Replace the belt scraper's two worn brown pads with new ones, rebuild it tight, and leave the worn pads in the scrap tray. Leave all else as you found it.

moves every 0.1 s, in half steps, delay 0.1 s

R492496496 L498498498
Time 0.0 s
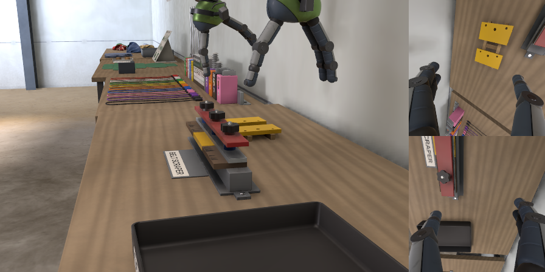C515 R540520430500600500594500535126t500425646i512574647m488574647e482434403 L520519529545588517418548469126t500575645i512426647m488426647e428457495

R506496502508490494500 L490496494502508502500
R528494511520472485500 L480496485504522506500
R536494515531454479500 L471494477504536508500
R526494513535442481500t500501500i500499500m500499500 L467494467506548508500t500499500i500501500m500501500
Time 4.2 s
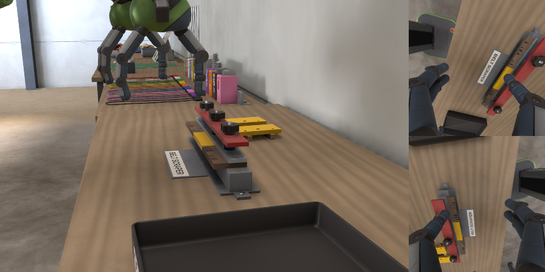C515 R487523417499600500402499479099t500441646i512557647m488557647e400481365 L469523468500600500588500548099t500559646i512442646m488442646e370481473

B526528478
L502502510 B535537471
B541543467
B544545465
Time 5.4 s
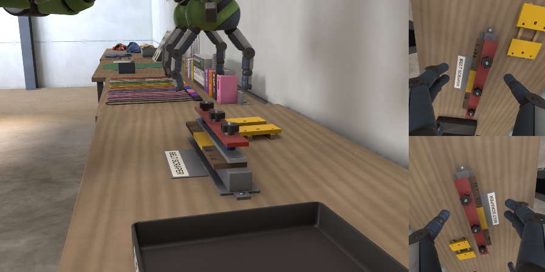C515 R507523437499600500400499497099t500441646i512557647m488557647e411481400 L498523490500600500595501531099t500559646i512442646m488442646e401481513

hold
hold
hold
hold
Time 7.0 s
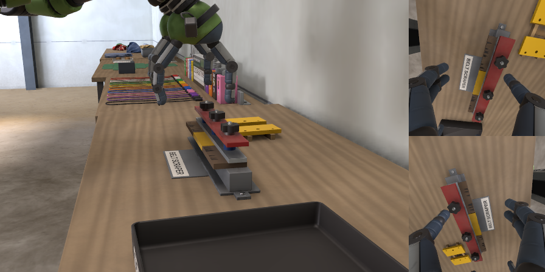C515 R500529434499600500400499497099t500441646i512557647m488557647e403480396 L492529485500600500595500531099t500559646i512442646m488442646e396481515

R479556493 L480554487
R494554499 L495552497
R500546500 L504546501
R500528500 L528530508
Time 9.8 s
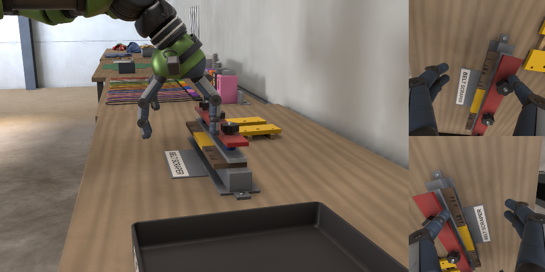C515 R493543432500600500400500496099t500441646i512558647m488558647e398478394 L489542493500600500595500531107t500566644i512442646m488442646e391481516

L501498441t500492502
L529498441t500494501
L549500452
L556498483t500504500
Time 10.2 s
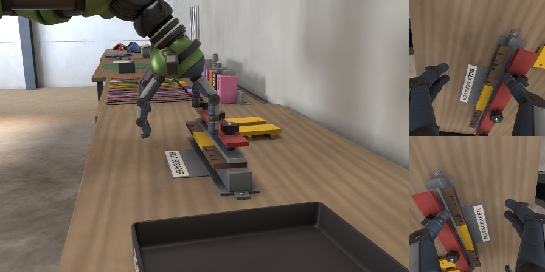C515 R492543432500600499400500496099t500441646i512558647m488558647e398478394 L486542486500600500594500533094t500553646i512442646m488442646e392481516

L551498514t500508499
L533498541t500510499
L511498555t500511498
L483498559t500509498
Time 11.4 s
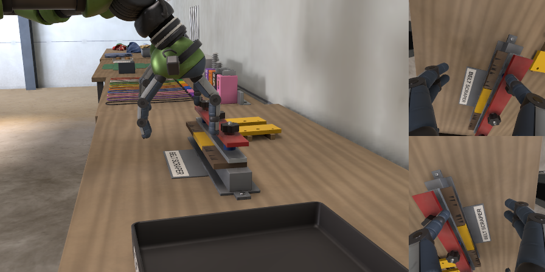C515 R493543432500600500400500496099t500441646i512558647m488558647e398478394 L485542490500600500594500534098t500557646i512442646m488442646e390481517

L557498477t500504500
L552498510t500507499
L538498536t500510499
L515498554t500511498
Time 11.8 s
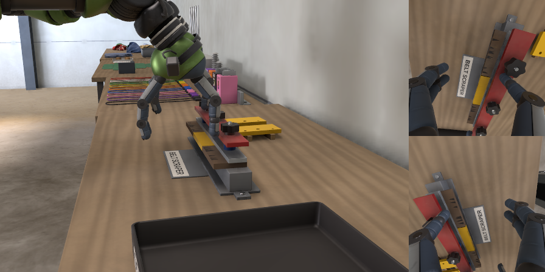C515 R493543431500600500400500496099t500441646i512558647m488558647e398478394 L493542483500600500595500531092t500551647i512442646m488442646e398481514

L489500560t500509498
L466500550t500504499
L452498532t500499500
L448498502t500497501
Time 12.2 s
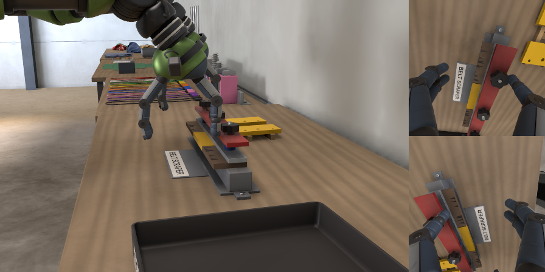C515 R493543432500600500400500496099t500441646i512558647m488558647e398478394 L494542491500600500595500530106t500565644i512442646m488442646e395481514

L456498477t500495501
L473498456t500494502
L495498444t500492502
L521498440t500493501
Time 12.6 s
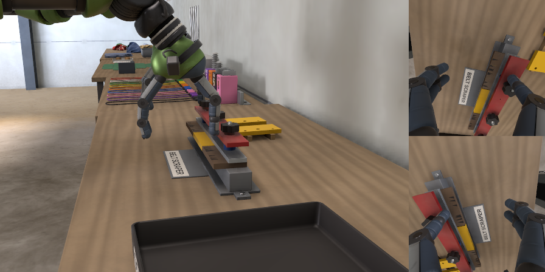C515 R493543432500600500400500496099t500441646i512558647m488558647e398478394 L486542492500600501595500533104t500564645i512442646m488442646e389481517

L542500447t500498500
L555498475
L556498505t500506499
L550498536t500509499
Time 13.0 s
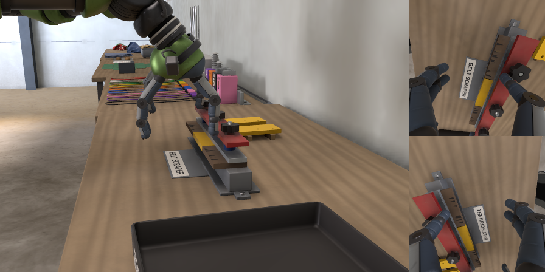C515 R493543431500600500400500496099t500441646i512558647m488558647e398478394 L490541483500600500595500532092t500551646i512442646m488442646e396481515

L539498554t500511499
L522500551t500511498
L507498531t500506499
Lt500501500
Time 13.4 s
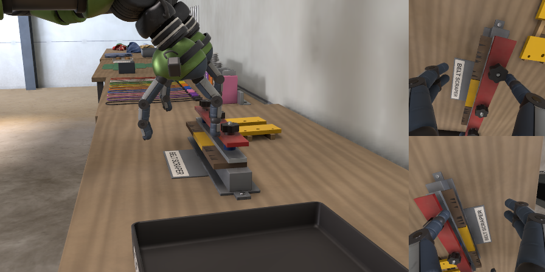C515 R493543431500600500400500496099t500441646i512558647m488558647e398478394 L497542489499600500595501530101t500561645i512442646m488442646e399481513

Lt500497500
hold
Lt500497500
hold
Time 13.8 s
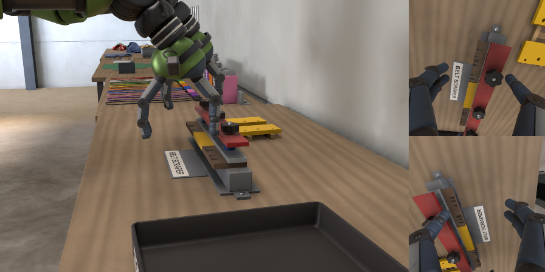C515 R493543432500600500400500496099t500441646i512558647m488558647e398478394 L498541491500600500595500531101t500560645i512442646m488442646e399481513

L500500500
R500498502 L502500500
hold
hold
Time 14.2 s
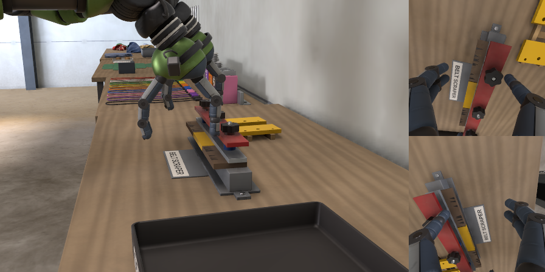C515 R493543431500600500400500496099t500441646i512558647m488558647e398478394 L498541490500600500595500531100t500559645i512442646m488442646e400481513

R498500498
hold
hold
R524498500 L511498506500516500500
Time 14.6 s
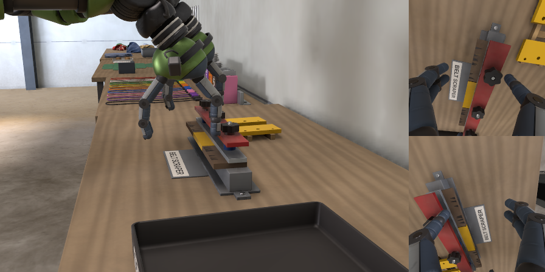C515 R493543431500600500400500496099t500441646i512558647m488558647e398478394 L498541490500600500595500531100t500559645i512442646m488442646e400481513

R551498502 L524500512500532500500t500494500i500505500m500505500
R565498512 L537500516500544500500t500487500i500513500m500513500
R557498525 L539502516500546498500t500487500i500513500m500513500
R539498542t500496499 L528500510500534498500t500487500i500513500m500513500
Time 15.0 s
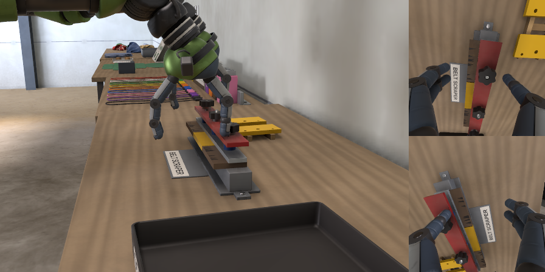C515 R499543431500600499400500497096t500444646i512558647m488558647e403480397 L502541492499600500599501517090t500554645i512447646m488447646e402481512

R517496556t500496499 L515500506500522498500t500487500i500512500m500512500
R489496558t500499499 Lt500487500i500512500m500512500
R467496550 Lt500488500i500512500m500512500
R452496528t500503501 Lt500488500i500512500m500512500
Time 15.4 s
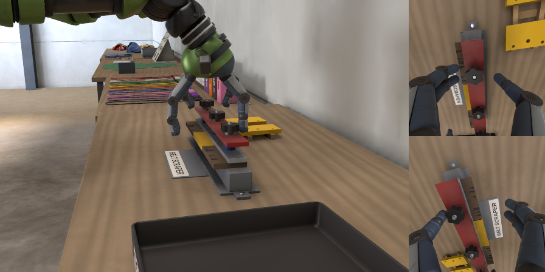C515 R505543438500600500400500497103t500437645i512558647m488558647e410481399 L506542493500600500600500501058t500538645i512462646m488462646e404481512

R445498501t500505501 Lt500488500i500512500m500512500
R454500475t500506502 Lt500489500i500512500m500512500
R467500455t500508502 Lt500497500i500503500m500503500
R489502441t500507501 Lt500488496i500509497m500509497
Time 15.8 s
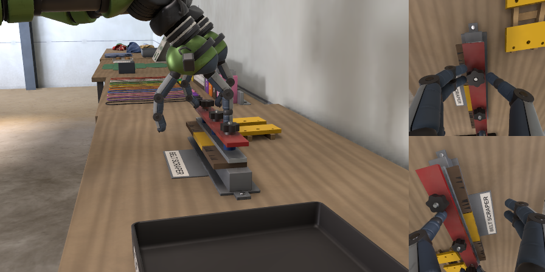C515 R497542442501600500400501495103t500438645i512558647m488558647e406480396 L505542493500600500600500501030t500524645i512476646m488476646e403481512

R509504432 L499498496500498500500t500481492i500514495m500515495
R537502454t500497500 L499498496500484500500t500478490i500516494m500518494
R549500478t500493499 L499496496500466500500t500477489i500515495m500519493
R548498511t500491499 L499496496500434502500t500476489m500519493
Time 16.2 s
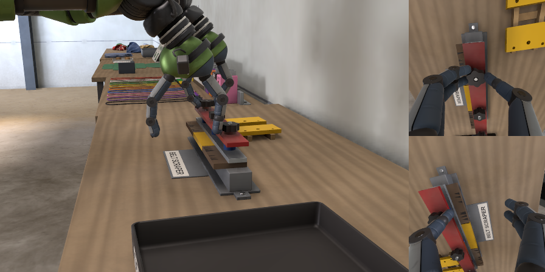C515 R497543433500600500400500495091t500450646i512558647m488558647e402479396 L505542493500600500600500503023t500521644i512482645m488479646e404481512

R540496536t500488498 L499496496500404500500i500515494
R523496553t500487498 L499496494500384500500
R502496564t500489498 L501496494500376498500
R474496553 L501494494500374498500
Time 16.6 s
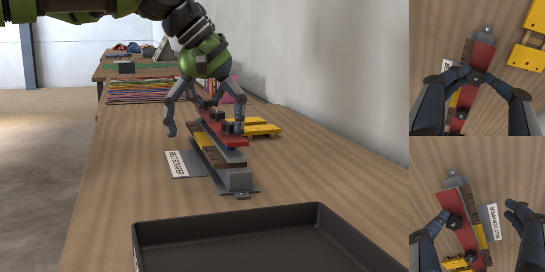C515 R504543435500600500400500498102t500438645i512558647m488558647e409481399 L505542493499600500588501548023t500520644i512482645m488479646e408481510

R454496532 L501494496502374498500
R450498504t500502501 L503496495502374498500
R454500477t500504501 L503494495502378500500
R469502456t500507502 L503494495502398500500t500478491i500516494m500520493
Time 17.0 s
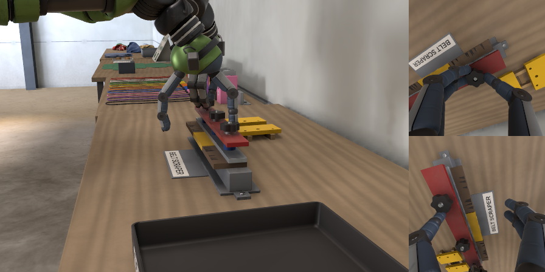C515 R499542442500600500400500496107t500433644i512558647m488558647e408480397 L505542493499600499534501594023t500519643i512481645m488478646e418479506

R485502442t500509502 L504490497502426500500
R508502434t500506501 L504476497502456500500
R530504435 L506460497502480500500
R550500470 L506442497502498500500t500480491i500518493m500522491
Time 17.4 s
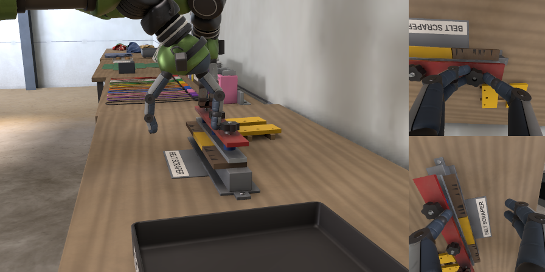C515 R495542436500600500400500493094t500447646i512558647m488558647e401479395 L504541493500600499485501599023t500518643i512480645m488478647e426477504

R555500501t500492499 L502434500500510500500
R546498531t500491499 L478448514500524500500t500481492i500515495m500519493
R526496550t500489499 L452474530500536500500t500487496i500510497m500514495
R502496562t500492499 L436494541500544500500t500486495i500511497m500515495
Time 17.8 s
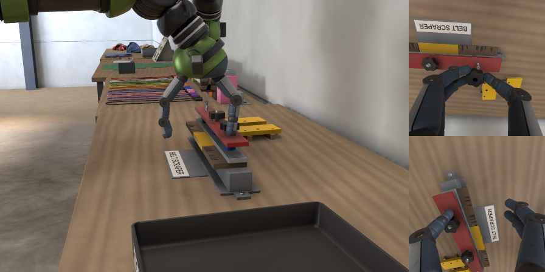C515 R502542431500600500400500496093t500447646i512558647m488558647e406480398 L505532492500600500486500599023t500519644i512481645m488478646e425478504

R479496556 L433502539500546500500t500487496i500510497m500514495
R459498535 L437504534500546500500t500487495
R449498510t500503500 L440506528502546500500
R453498483t500504500 L444506527502546500500
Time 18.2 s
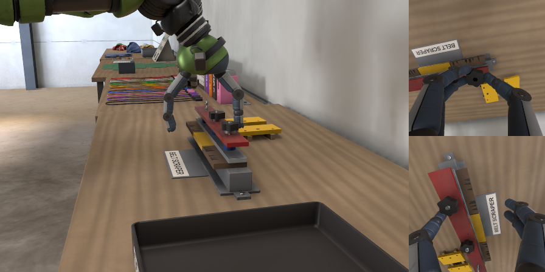C515 R502542442500600499400500496105t500435645i512558647m488558647e409481398 L494531499500600500515500599023t500520644i512481645m488478646e410481509

R465500461t500506501 L446506527502546500500
R483500444t500507501 L444508527500546500500
R504502435t500504501 L442508527500546500500
R529502441 L443512525500546500500
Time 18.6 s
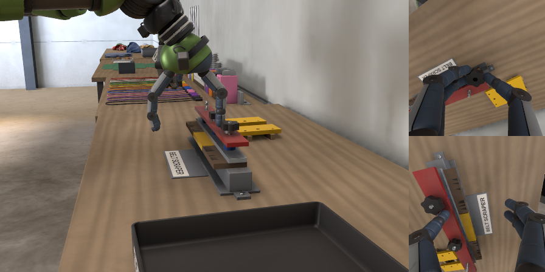C515 R495541440500600500400501493096t500444646i512558647m488558647e403479395 L485532505500600500541500591023t500520644i512481645m488478646e396481514

R549500464t500495500 L445520525500546500500
R554498497t500493499 L448538527500546500500
R549498527t500491499 L450560530500544498500
R532498548t500490498 L460590527500534498500
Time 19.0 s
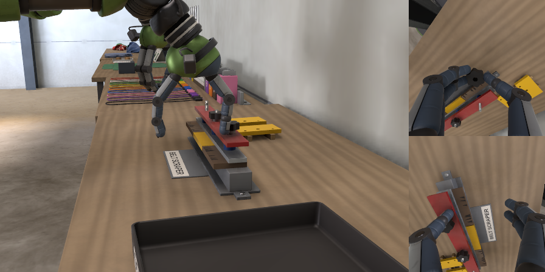C515 R500542431500600500400500496093t500447647i512558647m488558647e404480397 L475535509500600500564500577023t500520644i512481645m488478646e381479518

R512496561t500491498 L471612519500522498500
R485496557 L483620511500512500500
R464496542t500502500 L491608506t500485494i500512495m500516494
R452498516t500504501 L496582501t500482493i500514495m500518493
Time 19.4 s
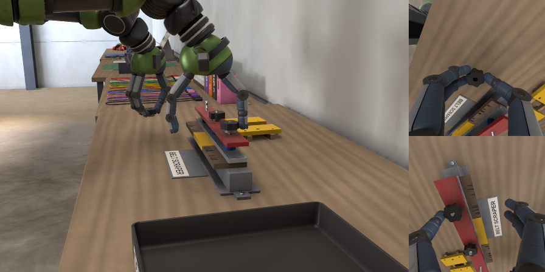C515 R504542439500600500400500497106t500435644i512558647m488558647e410481399 L470552512500600501576500565023t500520644i512481645m488478646e374477518

R449498488t500505501 L496556499t500486495i500511496m500514495
R462500464t500506502 L497528496t500495499i500504499m500505499
R477500447t500507502 Lt500501500i500499500m500499500
R502500437t500505501 Lt500502500i500497500m500498500
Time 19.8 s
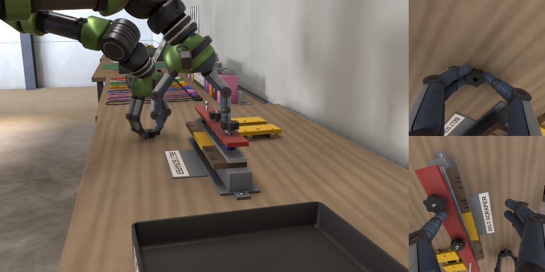C515 R496541442500600500400500494103t500438645i512558647m488558647e405480395 L470564513500600500576500565024t500520644i512481645m488478646e377478518

R522504436 L499498496t500503499i500496500m500496500
R545500463 Lt500504500i500495500m500496500
R557500491t500494499 Lt500507501i500493501m500494500
R560498523t500493499 Li500494501
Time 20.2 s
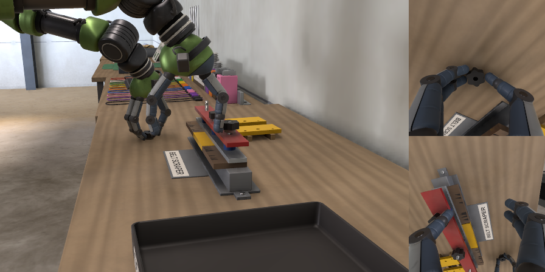C515 R497542432500600500400500495093t500447646i512558647m488558647e402479396 L469564512500600501577500564031t500524644i512477645m488474646e377478518

R555496542t500491499 Lt500505501i500495501m500497500
R539496542t500490499
Rt500495499
R504498510t500499500
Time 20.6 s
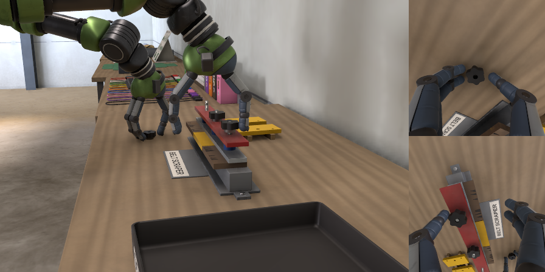C515 R507542436500600500400500497101t500439645i512558647m488558647e411481400 L470564512500600501576500564042t500530645i512471646m488470646e377478517

Rt500503500
hold
hold
hold
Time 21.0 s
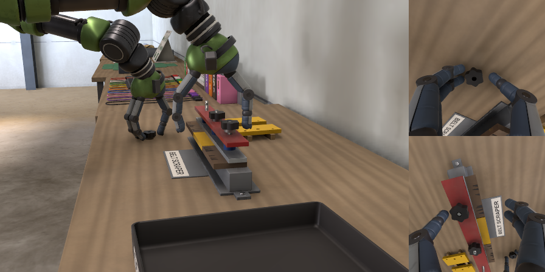C515 R507542438500600500400500496101t500440645i512558647m488558647e411481400 L470564513500600500576500565043t500530646i512471646m488470646e377478518

hold
R500500498
hold
hold
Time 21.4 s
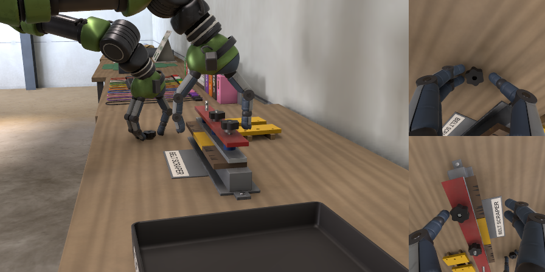C515 R507542437500600500400500496100t500441645i512558647m488558647e412481400 L470564513500600501576500564043t500530646i512471646m488470646e377478517

hold
R514500502500516500500
R529500503500532500500
R543500503500546500500
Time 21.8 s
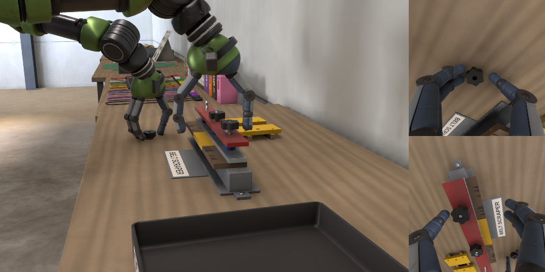C515 R508542437500600500400500500100t500441645i512558647m488558647e412481401 L470564513500600501576500564043t500530646i512471646m488470646e377478518

R543500501500552500500t500505500i500496500m500496500
R530500499500570500500t500513500i500488500m500488500
R514498498500592500500t500513500i500488500m500488500
R502498498500608500500t500513500i500488500m500488500
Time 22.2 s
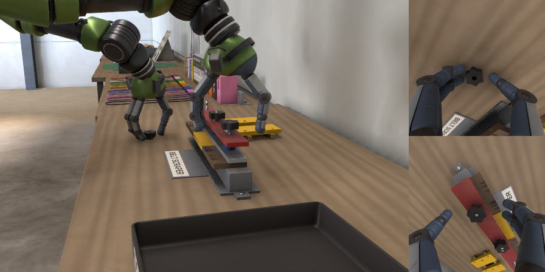C515 R515542437499600500406499534085t500448645i512551647m488551647e420481405 L470564513500600500576500564043t500530646i512471646m488470646e377478518

R498498498500616498500t500513500i500488500m500488500
R498498500498616498500t500512500i500488500m500488500
R500498500498610500500t500512500i500488500m500488500
R500498500498578500500t500512500i500488500m500488500
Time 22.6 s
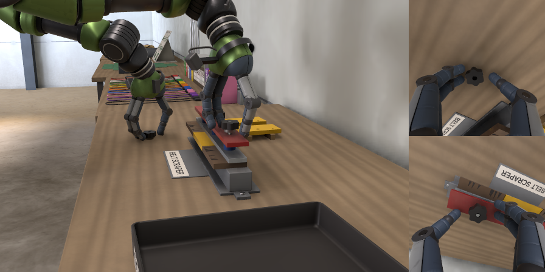C515 R515542437500600500448500585056t500463645i512537647m488537647e429481409 L470564513500600501576500564043t500530646i512471646m488470646e377478518

R500498500500542500500t500512500i500488500m500488500
Rt500512500i500488500m500488500
Rt500503499i500497499m500497499
Rt500511496i500491497m500491497
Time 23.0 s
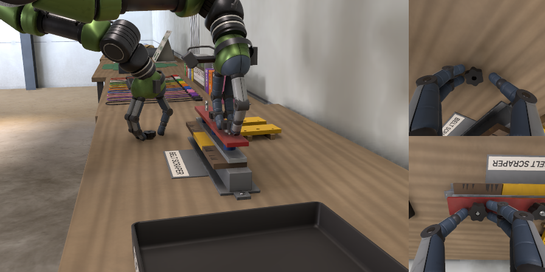C515 R515542437500600500472500596029t500477645i512523647m488523647e435480413 L470564513500600500576500564043t500530646i512471646m488470646e377478518

R498498500500496500500t500502500i500498500m500498500
R498498500500484500500t500512497i500491498m500491498
R498496500500464500500t500520492i500484495m500485495
R498498500500430500500t500526488i500479492m500481493
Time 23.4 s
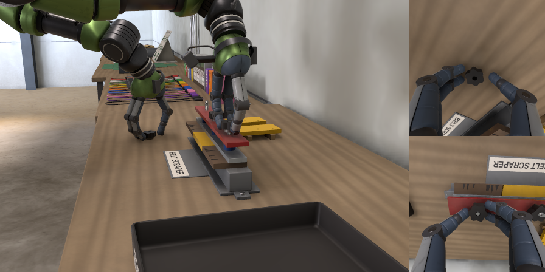C515 R515542437500600500470500595025t500479645i512522646m488521646e434480412 L470564513500600501576500564043t500530646i512471646m488470646e377478518

R498498500500398500500t500524489i500481493 L498496500
R496496501500376500500i500481493 L498482500
R496496499500368498500t500522490 L498462500
R496498499500366498500m500483494 L498432498
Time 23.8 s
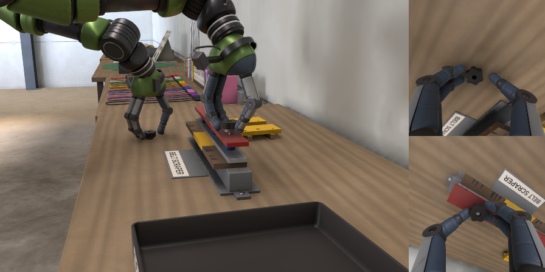C515 R515542437499600500421499561023t500481644i512521646m488520645e427481408 L470563513500600501576500564043t500530646i512471646m488470646e377478518

R496498499502372498500 L500406498
R497498496502396498500 L501388492
R497492496502424498500 L505382479500502500500t500504500i500495500m500496500
R497482496500458498500 L515394451500506500500t500509500i500491500m500492500
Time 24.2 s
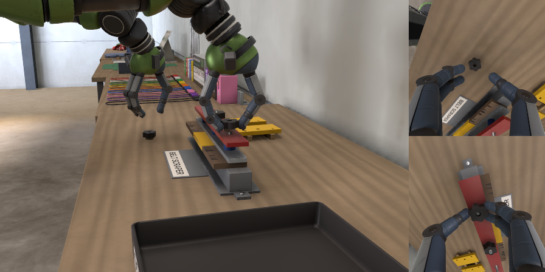C515 R515542438500600500400500495023t500481644i512521646m488520646e419481404 L470547512500600500576500565043t500531646i512471646m488470646e374477518

R497466496t500522491 L526416423500512500500t500504500i500496500m500497500
R497448496500498500500 L536448397500516500500t500510500i500491500m500491500
R503436495502506502500i500482494 L542474384500518500500t500504500i500496500m500496500
R532450497502520502500 L543492378498518500500t500511500i500488500m500488500
